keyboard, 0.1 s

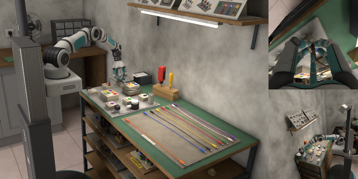R -88 757 2053, 18 96 -22, 56 -28 -78, 28, tips 0 -22 146, 20 -6 146, 13 17 146, -13 18 146, -21 -7 146. Base. Camera 817, 1 38 92, 100 -2 0

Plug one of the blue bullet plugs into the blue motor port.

> r3 s1 x1
